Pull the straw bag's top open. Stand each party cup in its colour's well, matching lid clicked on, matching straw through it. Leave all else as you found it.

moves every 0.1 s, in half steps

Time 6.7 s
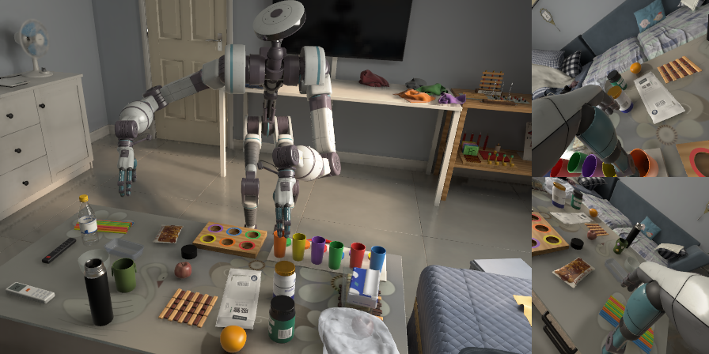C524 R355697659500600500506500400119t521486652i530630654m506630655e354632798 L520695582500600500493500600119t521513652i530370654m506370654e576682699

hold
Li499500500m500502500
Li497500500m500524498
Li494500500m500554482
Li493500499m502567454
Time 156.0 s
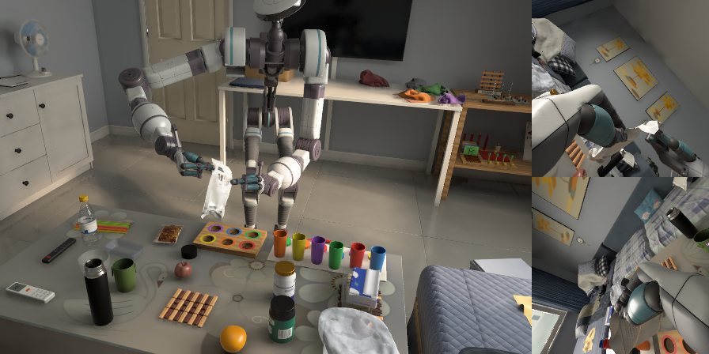C524 R452651606598507481480525405000t510552651i526560654m509556579e348600730 L473671617413482454450532581000t521451654i525434656m509445580e560685761

Rt511475502i496528501m500500510 Lm500499499
Rt510476501i496528500
Rt502488500i498513499m500500503
Rt500497500i499504500m500500502
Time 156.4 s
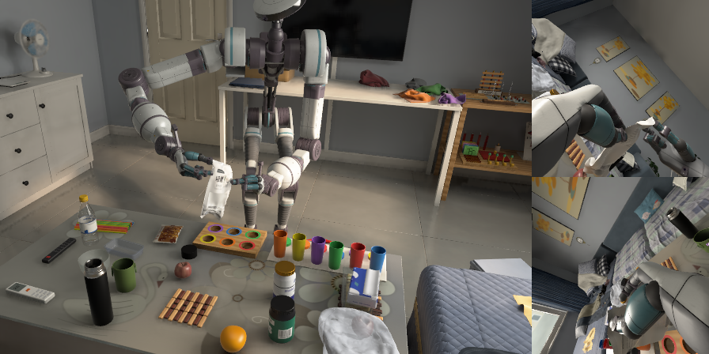C524 R452651606598507481480525405025t522527653i522590654m509556589e348600730 L473671617413482454450532581000t521451654i525434656m509444579e560685761

Ri500499500m500500502
Rm500500502
Ri500499500
Rm500499502 L501498498
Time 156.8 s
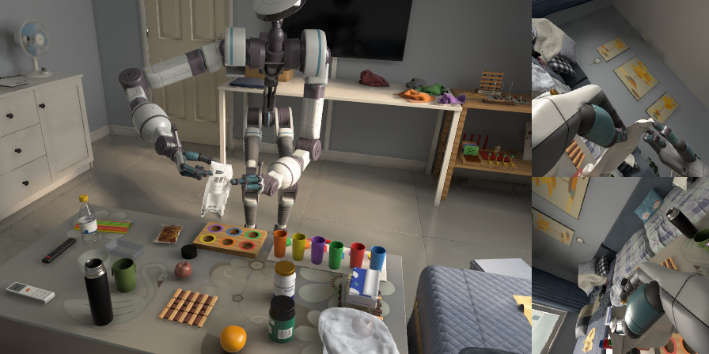C524 R452651606598507481480525405024t521527653i522589654m509555591e348600730 L473671617413482454450532581000t521451654i525434656m509444579e560685761

L501492496
R496500500 L502482494
R490500503 L505472493
R482498504 L506464489502500501500
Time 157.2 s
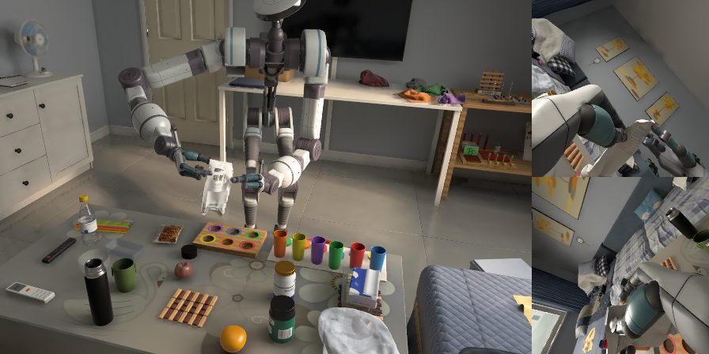C524 R451651606598507481480525405024t521527653i522589654m509554593e348599730 L474668616413482454450532581000t521451654i525434656m509444579e560685760

R470498506 L507462488504500501500
R461498507 L507462486510498502500
R458498510498500499500 L511464483519498505500
R457502512493500497500 L512466479528498506500
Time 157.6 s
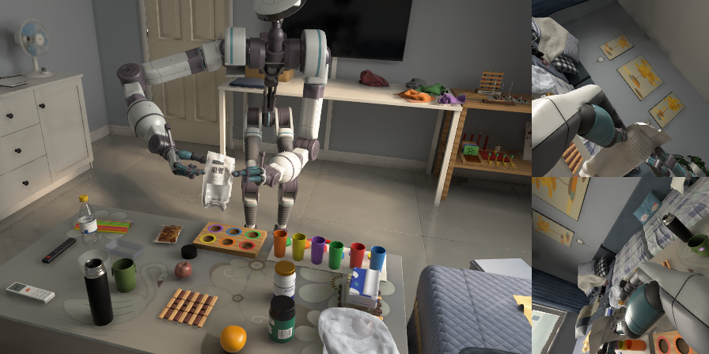C524 R444650607598507481480524405024t521527653i522589654m509554593e345594732 L476660613414484452449524583000t521451654i525434656m509444579e557685761

R459510512485500499500 L515468478531498507500
R464518512477500498500 L514468480533496508500
R465524515471498498500 L515470478536496507500e419490517
R471524515474500497500 L515470478534496506500e431488502
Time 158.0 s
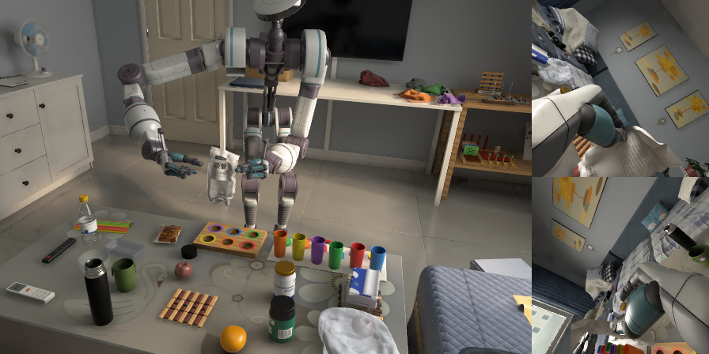C524 R436653610598503481480510402024t521527653i522589655m509554593e345597735 L479653608415492448447500585000t521451654i525434656m509444579e543683765

R481520510479500499500 L517472478532496506500e443488492
R490510505487500500500 L513476481528496506500e456490486
R495504502 L509482486520498503500e474492484
L505490493512498502500e487496489
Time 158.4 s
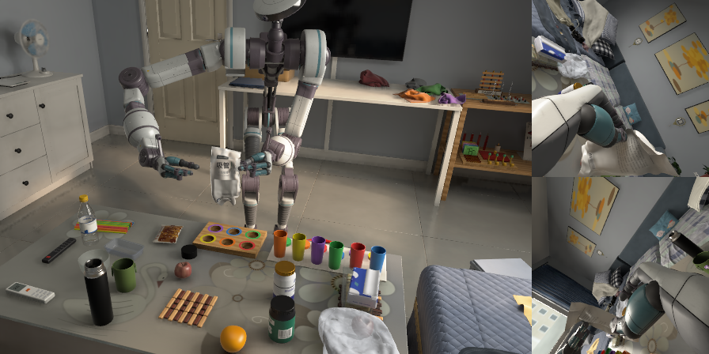C524 R433656612598501480480500402024t521527653i522589654m509554593e346600736 L482649604417499445446481582000t521451654i525434656m509444579e535682762

Le493498495
hold
hold
L500500500
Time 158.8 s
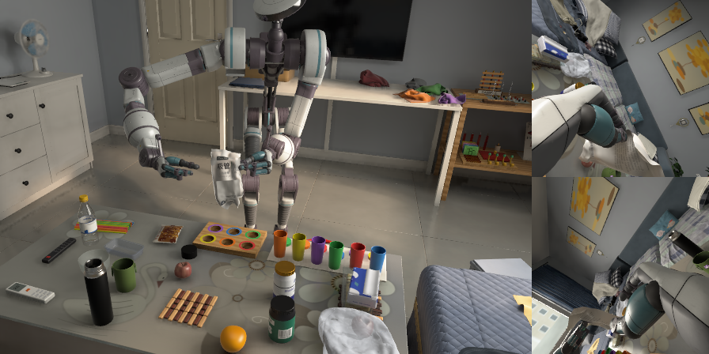C524 R433656612598500480480500402024t521527653i522589654m509554593e346600736 L482648604417499444446479581000t521451654i525434656m509444579e534681762

hold
hold
hold
hold
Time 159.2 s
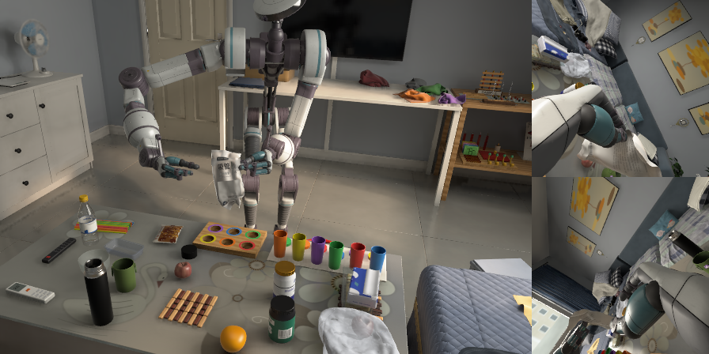C524 R433656612598500480480500402024t521527653i522589654m509554593e346600736 L482648604417499444446479581000t521451654i525434656m509444579e534681762

hold
hold
hold
hold
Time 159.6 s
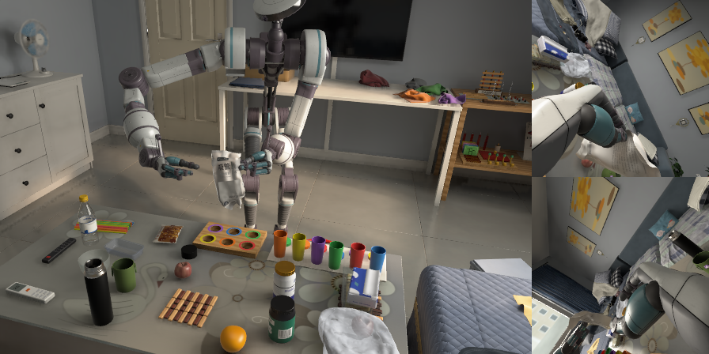C524 R433656612598500480480500402024t521527653i522589654m509554593e346600736 L482648604417499444446479581000t521451654i525434656m509444579e534681762

R510498495496496499500
R521498491491492497500t500502500i500499500
R531496486486488497500
R537494482484484496500t501509499i501492499m500500498
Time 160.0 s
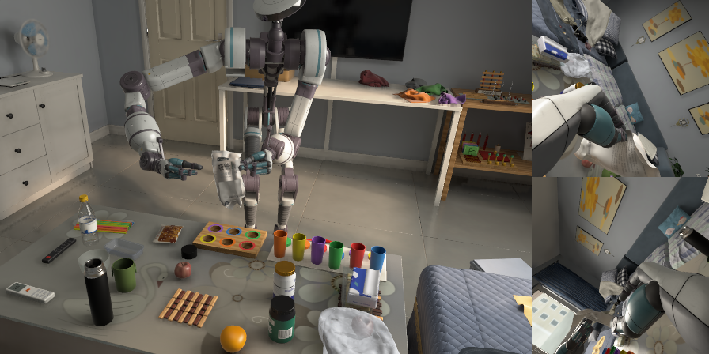C524 R438655610599497487487493401021t522529653i522588654m509554593e348604732 L482648604417499444446479581000t521451654i525434656m509444579e534681762

R542492479482482496500t500501500i500498500m499500500
R541494481484484496500t500506499i501495499m500500499
R536496488488490498500t499497501i499502501m500500501
R532496495
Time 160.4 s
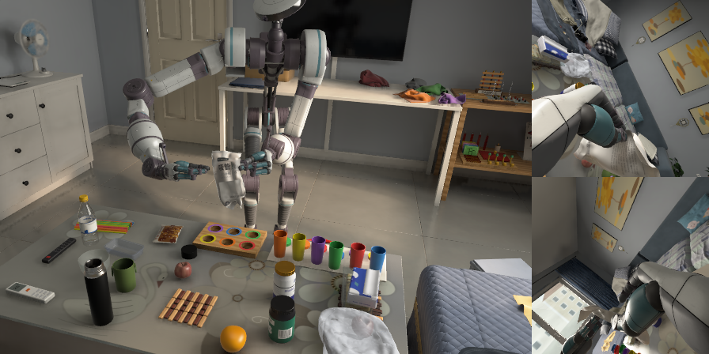C524 R446653607600494497496483401017t522532653i523585655m509554592e354611725 L482648604417499444446479581000t521451654i525434656m509444579e534681762

R529496498498498499500i500502501e507504488
R526496499t500498500
R526498499
R526500499
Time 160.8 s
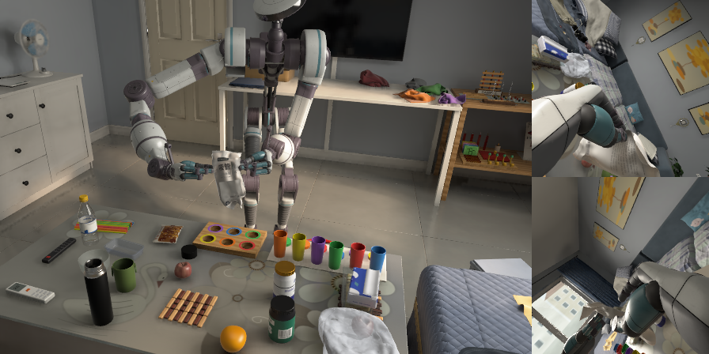C524 R452653607600494498497483402020t521530654i523586655m509554592e355612723 L482648604417499444446479581000t521451654i525434656m509444579e534681762

R522500498
R515498499
R508498501
R502500501
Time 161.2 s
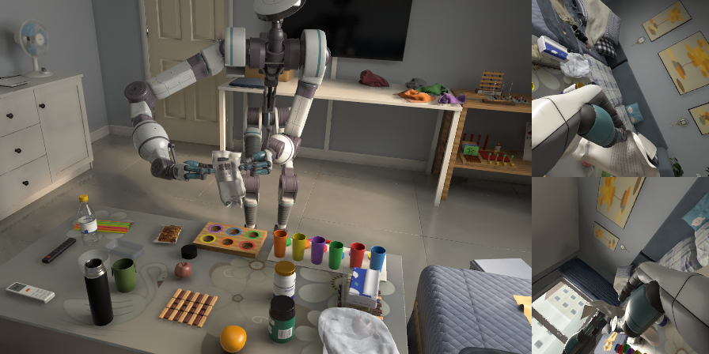C524 R455652607600494498497483402020t521529654i523586655m509554592e356613722 L482648604417499444446479581000t521451654i525434656m509444579e534681762

hold
Rt500503500i500497500
Rt500506500i500494500
Rt500506500i500494500
Rt500506500i501493500
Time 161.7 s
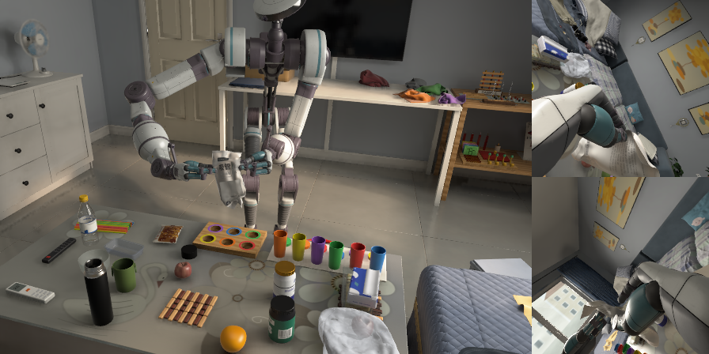C524 R455653607600494498497483402013t521534654i523582655m509554592e356613722 L482648604417499444446479581000t521451654i525434656m509444579e534681762

Rt500505500i501494500
Rt500505500i501494500
Rt500505500i501494500
Rt500505500i501494500
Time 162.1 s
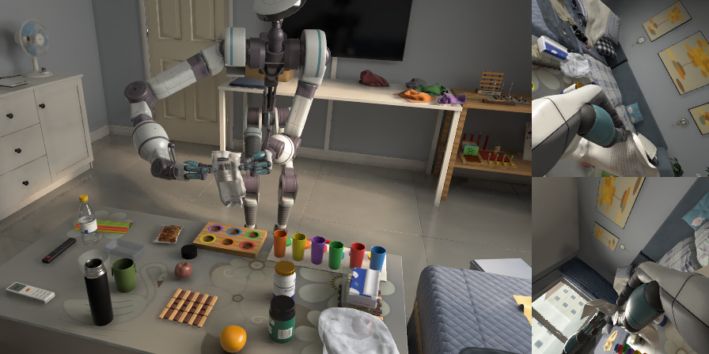C524 R455653607600494498497483402003t522540654i524574655m509554593e356613722 L482648604417499444446479581000t521451654i525434656m509444579e534681762

Rt500505500i501494500
Rt500505500i500494500
Rt500506500i500494500
Rt500506500i501494499
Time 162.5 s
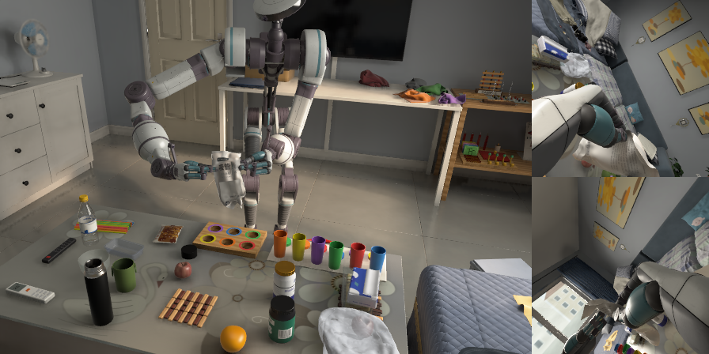C524 R455653607600494498497483402000t522546654i524568656m509554593e356613722 L482648604417499444446479581000t521451654i525434656m509444579e534681762

Rt500506499i501493498
Rt500505499i501496499
Rt501516495i502484495m500500499
Rt503528489i505472488m500500496
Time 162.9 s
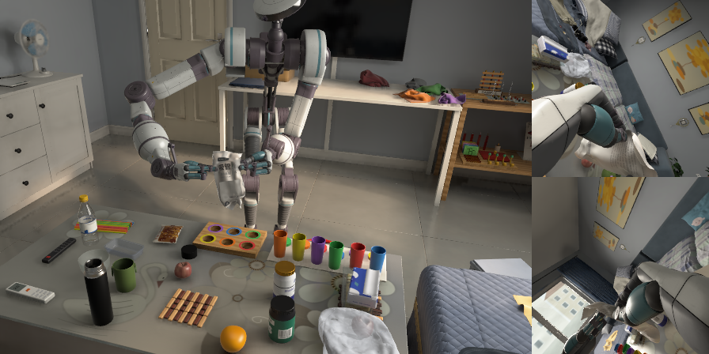C524 R455653607600494498497483402000t521547654i525566655m509554592e356613722 L482648604417499444446479581000t521451654i525434656m509444579e534681762

Rt504537483i507462481
Rm500500496
Ri507463481m500500496
Rm500500496
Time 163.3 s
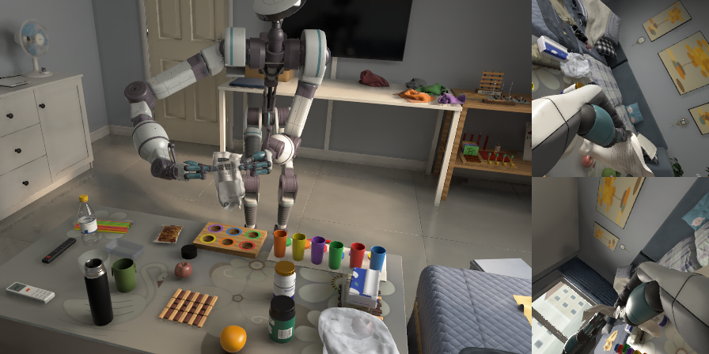C524 R455653607600494498497483402000t519549653i526564655m509554587e356613722 L482648604417499444446479581000t521451654i525434656m509444579e534681762

Rm500500496
Rm500500496
Rm500500496
Rm500500496
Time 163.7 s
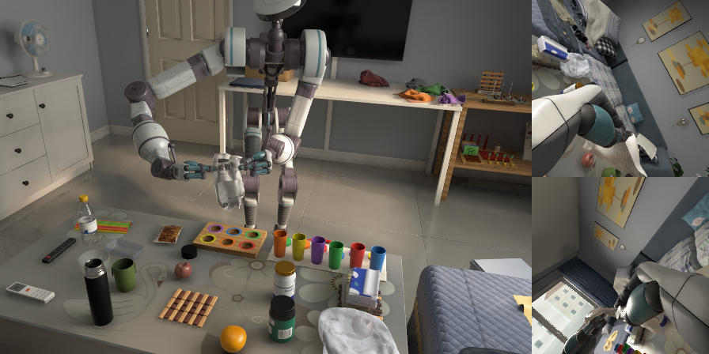C524 R455653607600494498497483402000t518550653i526564655m509554582e356613722 L482648604417499444446479581000t521451654i525434656m509444579e534681762

Rm500501497
hold
Rm500501499
hold
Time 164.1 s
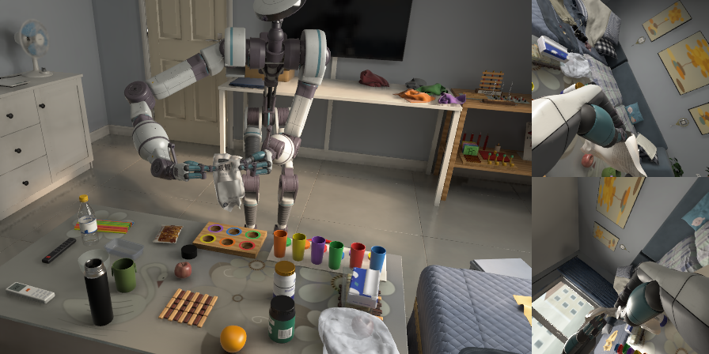C524 R455653607600494498497483402000t518550653i526564655m509555579e356613722 L482648604417499444446479581000t521451654i525434656m509444579e534681762

hold
hold
hold
R501500498506500500500 L498500499501506498500
R501498498512498502500 L498502499503514499500e574512468
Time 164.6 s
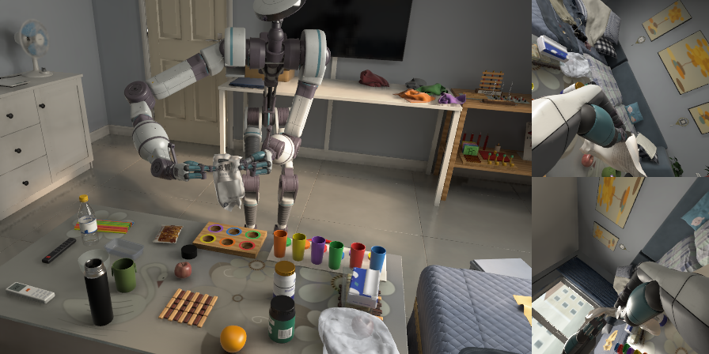C524 R455653607600494498497484401000t518550653i526564655m509556579e356613722 L482648604416500446447480582000t521451654i525434656m509444579e536682761

R500496496518496503500 L500504500503522497500e624514448
R500496494525496503500 L504506501505526498500e656508430
R500496494528496504500 L502506501505528498500e669496420
R498496493528496504500 L501506503503530497500
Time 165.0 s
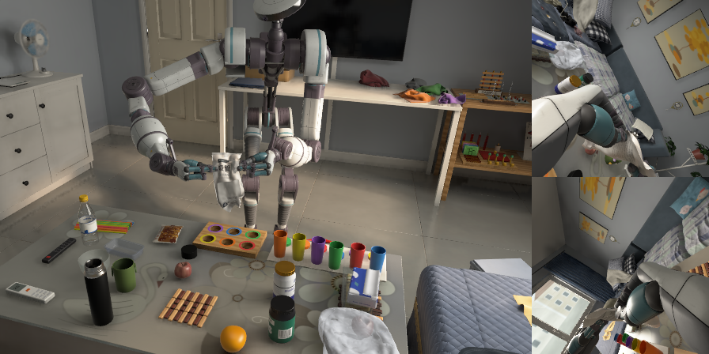C524 R455652606600496500500501400000t518550653i526564655m509556579e353607721 L481649604408502460461478589000t521451654i525434656m509444579e564683748

R498494493526496503500 L501506503503526497500
R498496495526496503500 L502504501503518497500
R500496496528494504500 L502502501503510499500
R500496496528494504500
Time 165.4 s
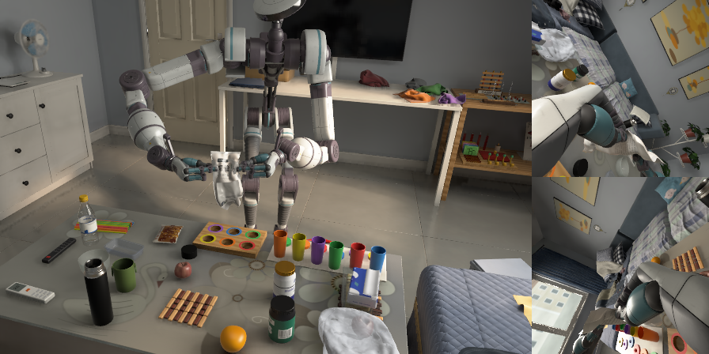C524 R455651605600498503503521402000t518550653i526564655m509556579e352599718 L481650605404505473473477593000t521451654i525434656m509444579e581680739

R500494494528496506500 L500500500
R500496496526496505500
R500496496520496503500
R500498496516496502500
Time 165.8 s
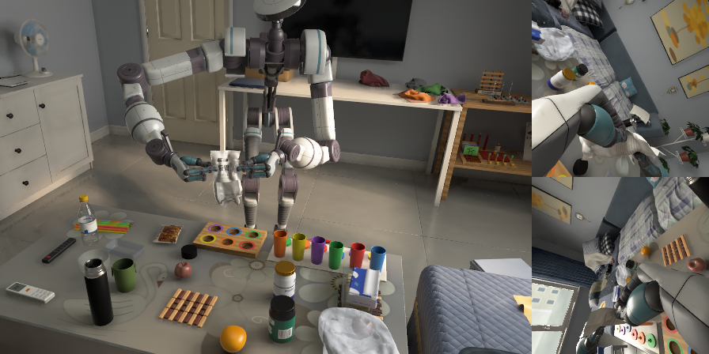C524 R454650604600499505505538408000t518550653i526564655m509556579e351591715 L481650605404504473473476593000t521451654i525434656m509444579e581680738

hold
hold
hold
hold
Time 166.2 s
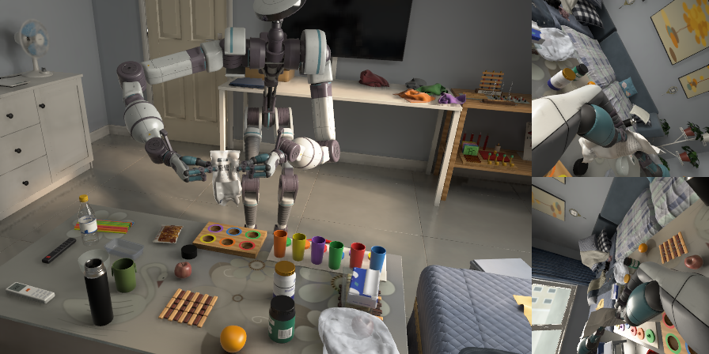C524 R454650603600499506506542409000t518550653i526564655m509556579e351590714 L481650605404505473473476593000t521451654i525434656m509444579e581680738

R499500502499504504500 L499500502499494497500
R497500501498510506500 L501500503497486497500
R496498505494516504500 L500498506495478496500
R496496505492520505500 L499498508494472493500e407518561
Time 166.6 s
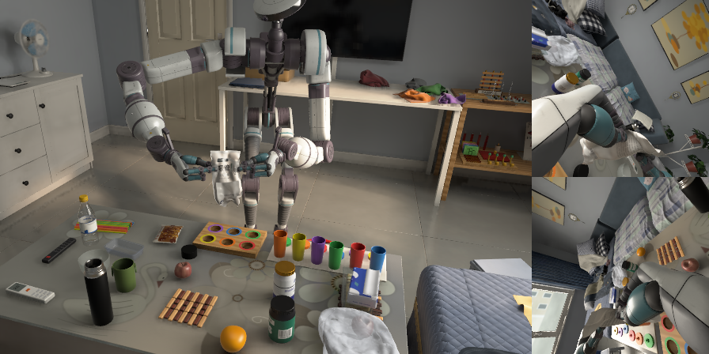C524 R454650603600502500499540408000t518550653i526564655m509556579e350590717 L482650605406506465465479591000t521451654i525434656m509444579e572682745

R496498505491522507500 L502498507494468493500e407512559
R499498504491522507500 L502498505496470494500e409508556
R499500504493518506500 L500498504497478497500e427504541
R497498503496514505500 L499498502497486497500
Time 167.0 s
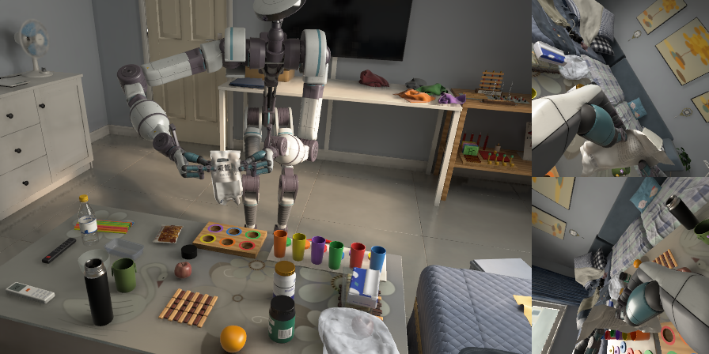C524 R453650604599508485483534407000t518550653i526563655m509556579e348595725 L482650606415509448447484583000t521451654i525434656m509444579e555684755

R499498502496512505500 L499500502499490497500e468498518
R501500503495512502500 L499500502498492499500
R501500503495512502500 L500498500498494499500
R497500501497510503500 L500500500
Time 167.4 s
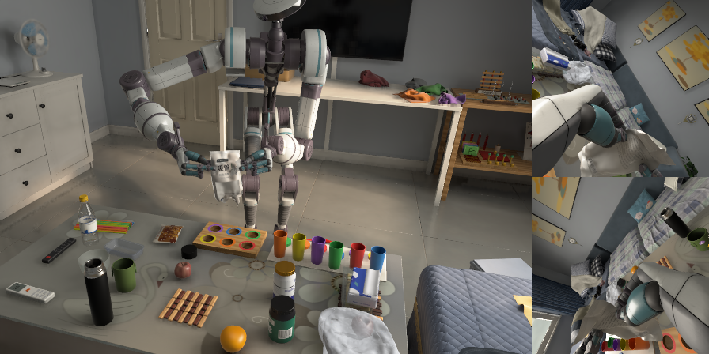C524 R453650604597510476474530408000t518549653i526563655m509556579e349604732 L482650606419509443442486580000t521451654i525434656m509444579e550684758

R497498501497506501500
R500500500
hold
hold
